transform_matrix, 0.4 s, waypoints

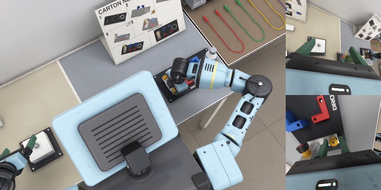R 469 -306 35, -1 0 -100, -100 -10 1, 35. L 377 360 288, 73 -25 -64, -1 -93 36, 110. Base. Camera 2 38 1331, 35 -14 -93, -36 -93 0
right matrix: 0.098 -0.995 -0.008 0.469 -0.995 -0.098 0.000 -0.306 -0.001 0.008 -1.000 0.035; gripper: 0.035
left matrix: 0.688 -0.008 0.726 0.377 0.253 -0.935 -0.250 0.360 0.680 0.356 -0.641 0.288; gripper: 0.110
base: 0.000 0.000 0.000

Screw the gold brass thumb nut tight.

right matrix: 0.812 -0.584 -0.007 0.469 -0.584 -0.812 -0.006 -0.306 -0.002 0.009 -1.000 0.036
